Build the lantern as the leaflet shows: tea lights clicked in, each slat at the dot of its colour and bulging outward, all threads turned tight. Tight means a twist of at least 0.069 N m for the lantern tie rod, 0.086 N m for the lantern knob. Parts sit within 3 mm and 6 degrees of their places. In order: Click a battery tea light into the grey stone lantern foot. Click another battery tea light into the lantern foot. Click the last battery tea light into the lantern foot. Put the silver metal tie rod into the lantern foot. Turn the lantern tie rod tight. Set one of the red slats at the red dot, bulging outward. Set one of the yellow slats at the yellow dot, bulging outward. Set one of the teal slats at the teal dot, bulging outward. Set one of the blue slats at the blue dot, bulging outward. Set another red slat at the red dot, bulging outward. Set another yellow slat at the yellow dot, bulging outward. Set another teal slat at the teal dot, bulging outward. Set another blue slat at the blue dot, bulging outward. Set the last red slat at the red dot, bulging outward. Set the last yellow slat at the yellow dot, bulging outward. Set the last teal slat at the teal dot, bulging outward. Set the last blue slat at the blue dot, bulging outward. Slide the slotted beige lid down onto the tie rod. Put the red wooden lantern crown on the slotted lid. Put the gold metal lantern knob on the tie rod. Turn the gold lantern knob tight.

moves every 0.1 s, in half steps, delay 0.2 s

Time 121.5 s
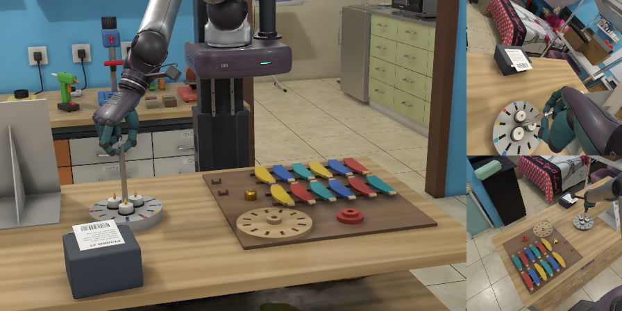C518 R442606581501600500431500427000t515536606i519558608m506544564r490541558l479540552e477496668

R502498503500548500500
R502498503500536500500
Rt507519488r500501499
hold
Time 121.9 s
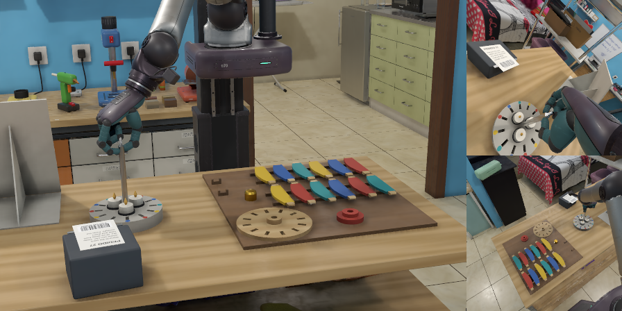C518 R443606581500600500413500451000t514536606i519558608m506545563r490542557l478542551e486499664

R501498502
R501498502500502500500
hold
hold
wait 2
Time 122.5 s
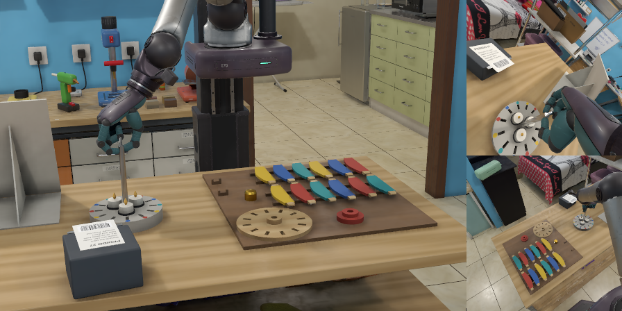C518 R442606581500600500411500454000t515536606i519557608m506545563r490543556l478542551e487499663

hold
R499500503
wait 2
Rt505511494i502489494
Rt500501500i500499500
Rt500498500i500502500
Rt500496501i499504500
Rt501494501i499507500m500499502r500499502l500499501
Rt502494501i499506500m500499506r500500504l500499504
Rt502497500i499503500m500498507r500499503l500499503
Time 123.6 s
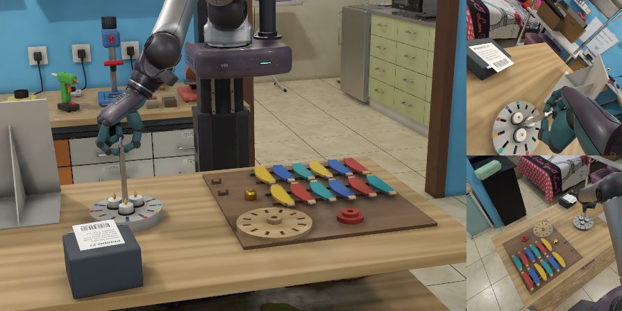C518 R442606581500600500411500455006t515532607i518562608m506544563r490542556l478541551e487500663

Rm500499507r500498506l501499505
R500498500500492500500m500500505r500499505l500500503
R500498500500478500500m500501504r500499505l500500503
R498498501500464500500t501500500m500501502r500500502l500500502
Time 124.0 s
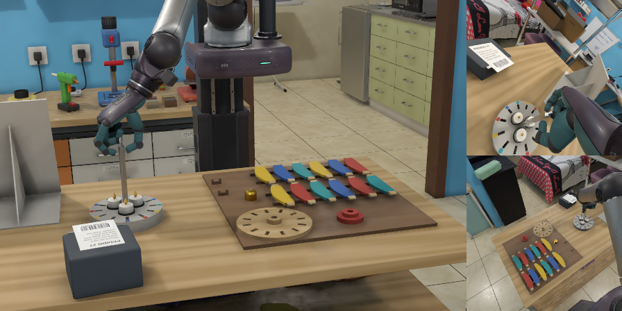C518 R442606581500600500411500454010t517529607i517565608m506543572r490540563l478540556e486499663

R499498503498456501500r500500502
R498498504498452501500r500500501
R499498503500450500500l501500501
R498498501500450500500
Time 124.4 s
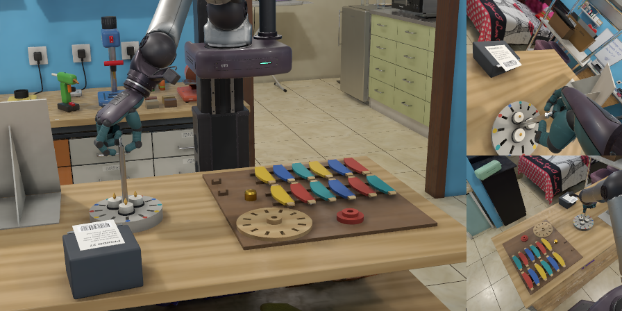C518 R442606581500600500421500439010t517529607i517565608m506543574r490540566l478540558e484498665

R498498501500448500500l500499501
R499500503500448500500l500499501
R499500503500450500500
R499498503497458499500
